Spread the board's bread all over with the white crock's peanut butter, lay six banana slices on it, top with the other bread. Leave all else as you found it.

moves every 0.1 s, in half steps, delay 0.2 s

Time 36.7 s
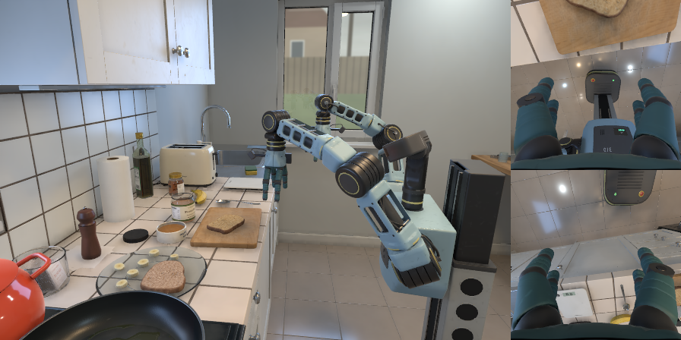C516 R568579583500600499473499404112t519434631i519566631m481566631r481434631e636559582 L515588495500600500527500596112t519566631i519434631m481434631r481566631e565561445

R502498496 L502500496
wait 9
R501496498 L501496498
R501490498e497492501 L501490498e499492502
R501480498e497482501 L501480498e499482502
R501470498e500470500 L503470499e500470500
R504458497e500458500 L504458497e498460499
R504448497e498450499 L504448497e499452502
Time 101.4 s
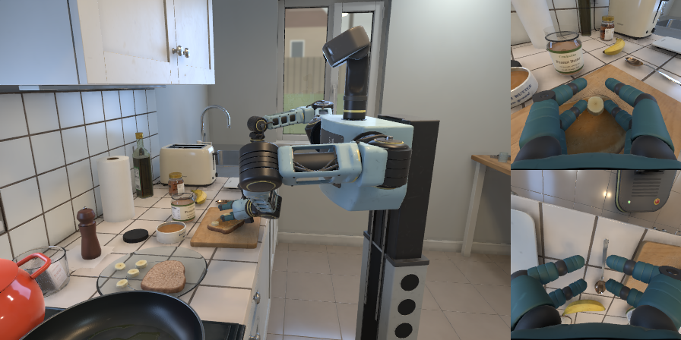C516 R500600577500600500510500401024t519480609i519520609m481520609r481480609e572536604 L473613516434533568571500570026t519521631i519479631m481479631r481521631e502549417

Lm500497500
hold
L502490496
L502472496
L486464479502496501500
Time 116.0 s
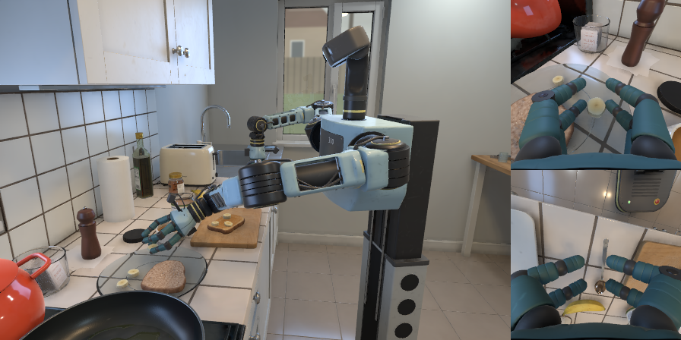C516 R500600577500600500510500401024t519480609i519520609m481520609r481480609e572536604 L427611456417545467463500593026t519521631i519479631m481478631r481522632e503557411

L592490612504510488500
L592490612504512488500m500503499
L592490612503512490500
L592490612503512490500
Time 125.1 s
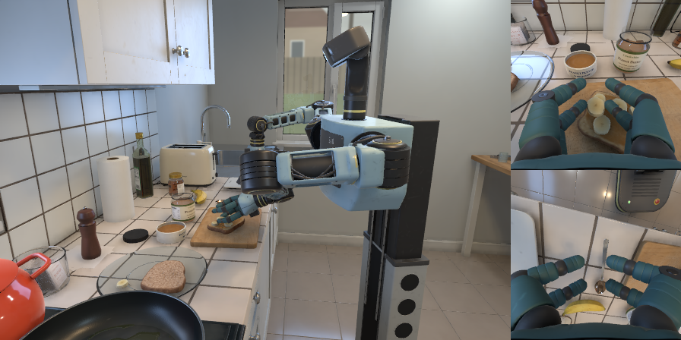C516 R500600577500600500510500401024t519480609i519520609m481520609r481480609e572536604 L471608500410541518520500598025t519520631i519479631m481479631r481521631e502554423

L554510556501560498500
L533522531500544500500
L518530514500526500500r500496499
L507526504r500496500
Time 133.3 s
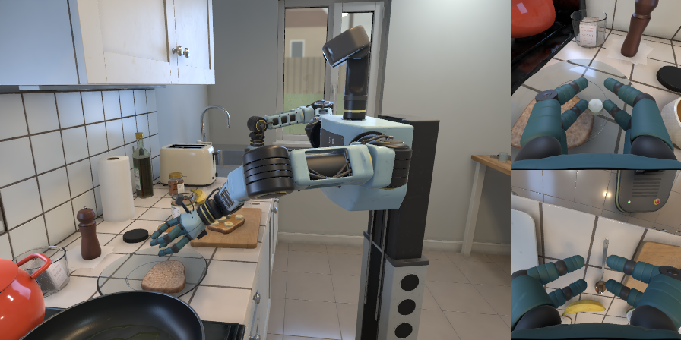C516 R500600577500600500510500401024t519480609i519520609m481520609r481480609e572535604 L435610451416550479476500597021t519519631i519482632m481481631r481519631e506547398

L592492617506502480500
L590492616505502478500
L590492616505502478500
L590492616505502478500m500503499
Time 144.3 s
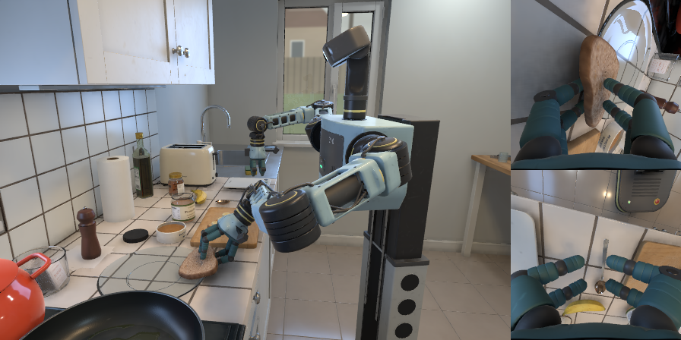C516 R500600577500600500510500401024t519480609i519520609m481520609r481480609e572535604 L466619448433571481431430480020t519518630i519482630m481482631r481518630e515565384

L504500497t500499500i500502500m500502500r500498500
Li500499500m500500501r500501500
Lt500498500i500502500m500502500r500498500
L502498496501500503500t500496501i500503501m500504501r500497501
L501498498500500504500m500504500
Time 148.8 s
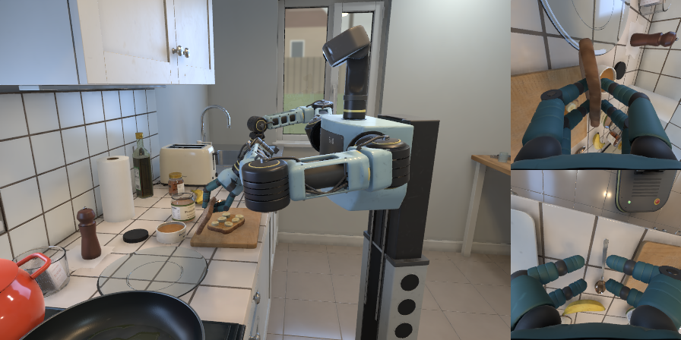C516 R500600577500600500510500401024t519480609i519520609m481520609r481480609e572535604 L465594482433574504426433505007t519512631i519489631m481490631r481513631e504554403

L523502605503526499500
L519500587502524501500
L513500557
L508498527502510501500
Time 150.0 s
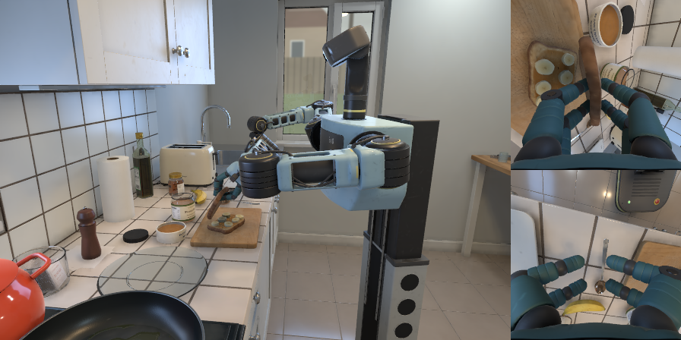C516 R500600577500600500510500401024t519480609i519520609m481520609r481480609e572535604 L470595509436574519428433520007t519512631i519489631m481490631r481513631e502554422

L517540493
L524534493
L530528491
L532526490499500502500
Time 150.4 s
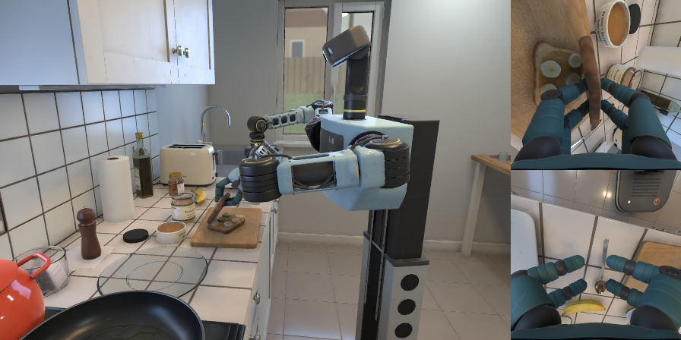C516 R500600577500600500510500401024t519480609i519520609m481520609r481480609e572535604 L471601508436574519429433520007t519512631i519489631m481490631r481513631e503557421

L531528489500500504500
L531530489502500505500
L525530491502500508500
L523530492502500508500
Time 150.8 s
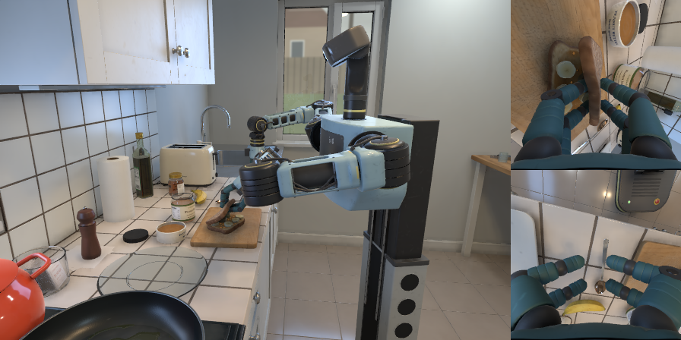C516 R500600577500600500510500401024t519480609i519520609m481520609r481480609e572535604 L475606507435574519429432520007t519512631i519489631m481490631r481513631e503559421

L516524495502500508500
hold
L506506497
hold
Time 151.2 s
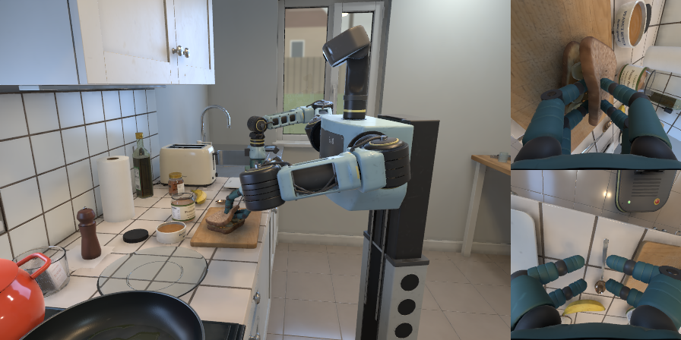C516 R500600577500600500510500401024t519480609i519520609m481520609r481480609e572535604 L479611506432571520432429519007t519512631i519489631m481490631r481513631e504562420

hold
hold
L505498498500504500500
L508498498500506500500
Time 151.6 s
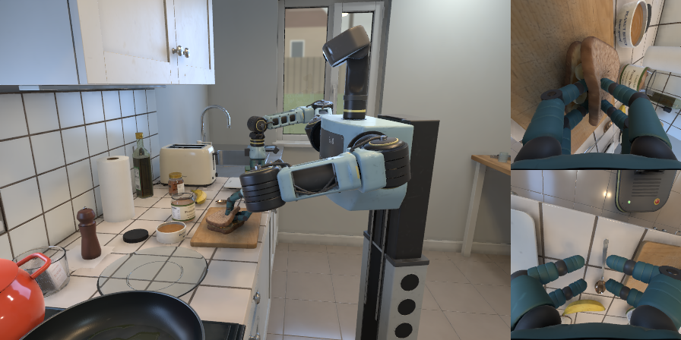C516 R500600577500600500510500401024t519480609i519520609m481520609r481480609e572535604 L479612506431570520433428519007t519512631i519489631m481490631r481513631e504562420

L511498497500510500500
L514498496500512500500
hold
hold
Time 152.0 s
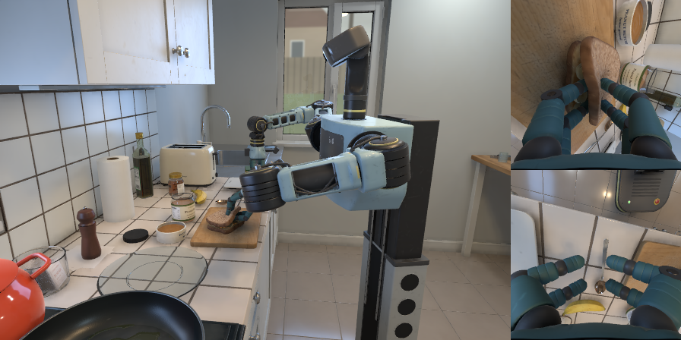C516 R500600577500600500510500401024t519480609i519520609m481520609r481480609e572535604 L480612506432570522433428521007t519512631i519489631m481490631r481513631e504562419

hold
hold
Li500500499m500500499
L501498498t500503500i500497500m500497500r500502500
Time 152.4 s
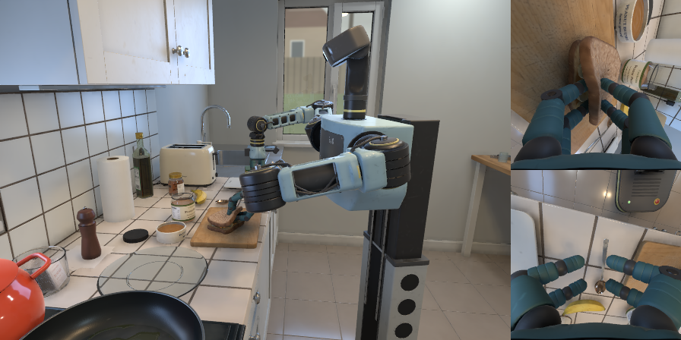C516 R500600577500600500510500401024t519480609i519520609m481520609r481480609e572535604 L481611506433570524434428524007t519512631i519489631m481490631r481513631e504562418

L501496498t500508500i500491500m500491500r500507500
Lt500512500i500488500m500487500r500511500
L500496500i500490500
L500496500m500493500
L500494500r500503500
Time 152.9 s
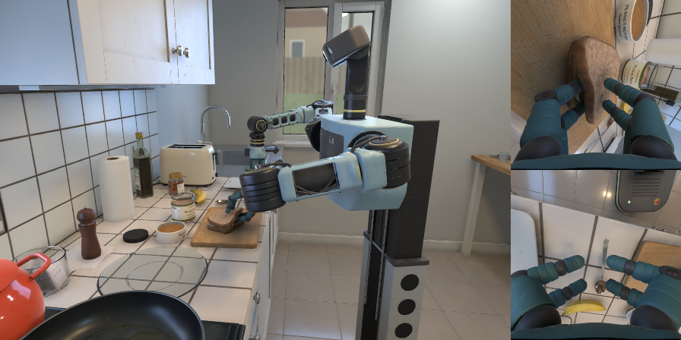C516 R500600577500600500510500401024t519480609i519520609m481520609r481480609e572535604 L481611506433570524434428524024t519520631i519480631m481481631r481520631e504562418

hold
L501496498m500499500
L501496498
L499496497
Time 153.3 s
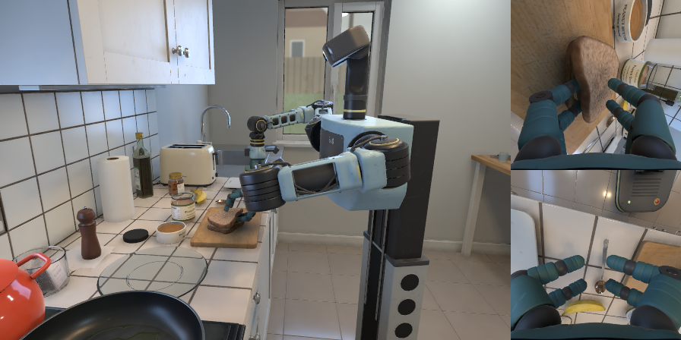C516 R500600577500600500510500401024t519480609i519520609m481520609r481480609e572535604 L481611506433570524434428524032t519524631i519476631m481477631r481524631e503561418

hold
L500496500
L500496500
L504494497
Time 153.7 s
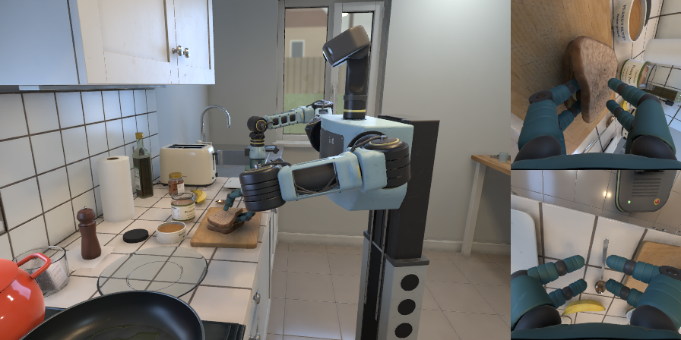C516 R500600577500600500510500401024t519480609i519520609m481520609r481480609e572535604 L480610506433570524434428524032t519524631i519476631m481476631r481524631e503561418

L509496496
L521498491
L531500489
L538500484
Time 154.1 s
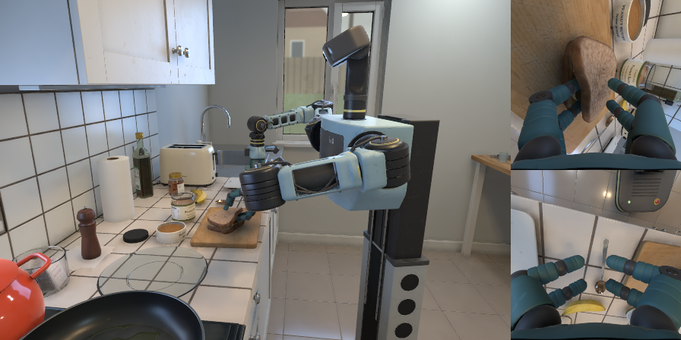C516 R500600577500600500510500401024t519480609i519520609m481520609r481480609e572535604 L481610506433570524434428524032t519524631i519476631m481476631r481524631e503561418

L541498483
L542492484499500497500
L540480485496500491500
L539460487492500480500
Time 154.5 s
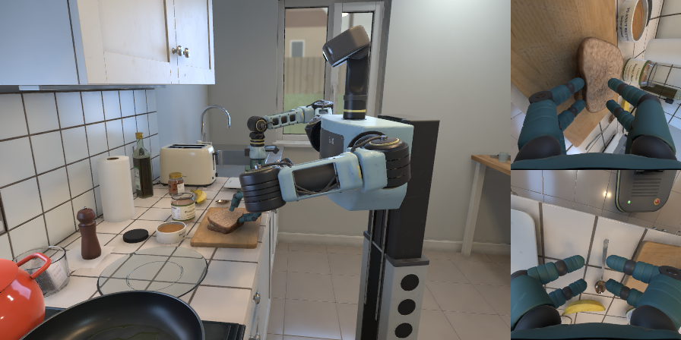C516 R500600577500600500510500401024t519480609i519520609m481520609r481480609e572535604 L486610504433570524434428524032t519524631i519476631m481476631r481524631e504561417

L534438487490500472500
L524412490488500467500
L514392494488500467500
L506380497488500467500
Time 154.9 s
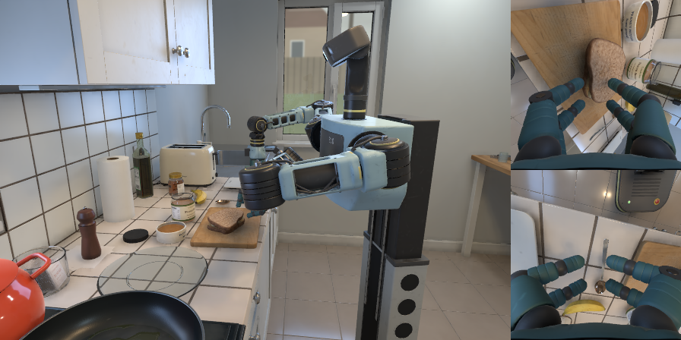C516 R500600577500600500510500401024t519480609i519520609m481520609r481480609e572535604 L492603502440577522427437526032t519524631i519476631m481476631r481524631e503560417

L503380499488500467500
L503412499
L503450499496500486500
hold
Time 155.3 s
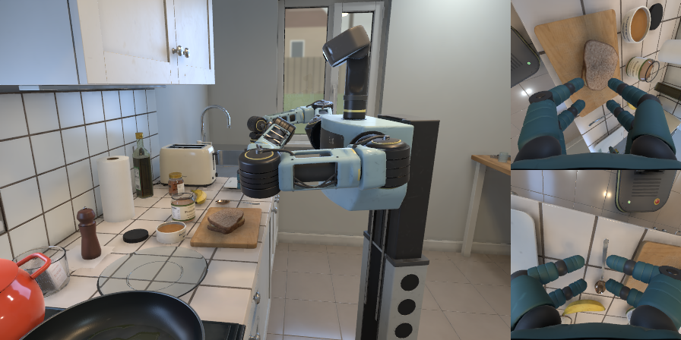C516 R500600577500600500510500401024t519480609i519520609m481520609r481480609e572535604 L493586501456588516417453530032t519524631i519476631m481476631r481524631e502552418

hold
hold
L503498499
hold
hold
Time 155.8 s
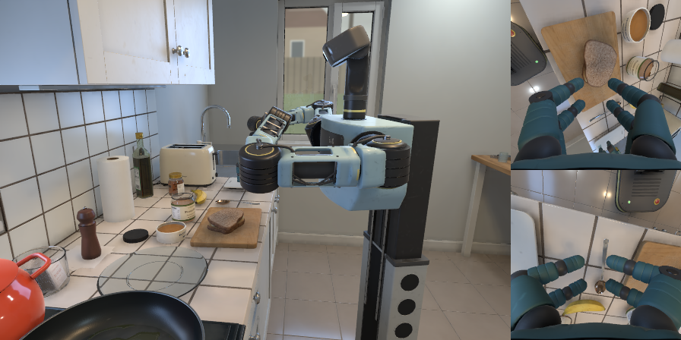C516 R500600577500600500510500401024t519480609i519520609m481520609r481480609e572535604 L493582501459590515415456530032t519524631i519476631m481476631r481524631e502550420

hold
hold
hold
hold
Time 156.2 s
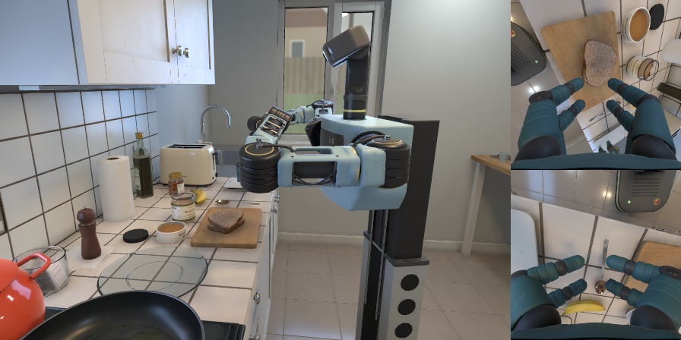C516 R500600577500600500510500401024t519480609i519520609m481520609r481480609e572535604 L493582501459590515415456530032t519524631i519476631m481476631r481524631e502550420

hold
hold
hold
hold
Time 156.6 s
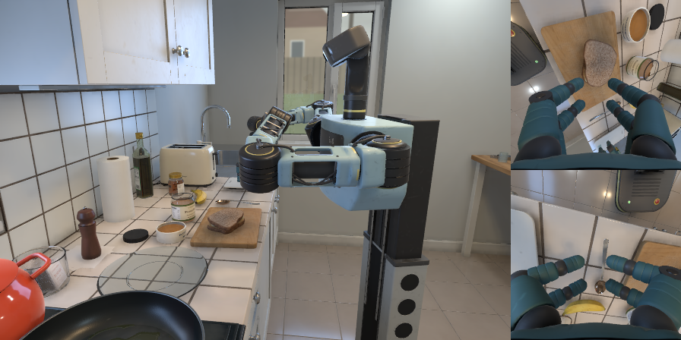C516 R500600577500600500510500401024t519480609i519520609m481520609r481480609e572535604 L493582501459590515415456530032t519524631i519476631m481476631r481524631e502550420

done
